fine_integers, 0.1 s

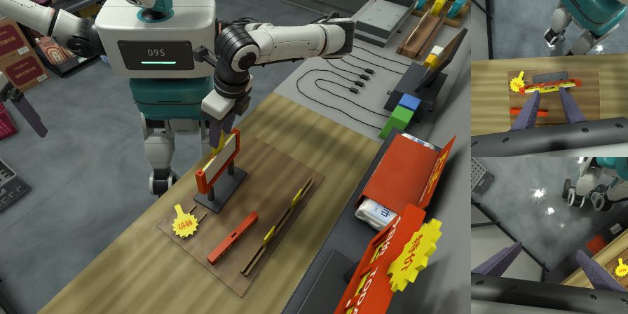R 382 -336 260, 0 0 -100, 0 100 0, 128. L 397 187 263, -10 -16 -98, -85 53 0, 45. Base. Camera 868 224 796, -60 0 -80, 0 100 0
38157,-33554,26044,-2,31415,9,12800,39705,18663,26321,14436,-26048,1361,4521,0,0,0

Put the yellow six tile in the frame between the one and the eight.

38155,-33541,26047,-1,31415,7,12800,39705,18667,24520,14412,-26037,1415,3939,-2,1,0
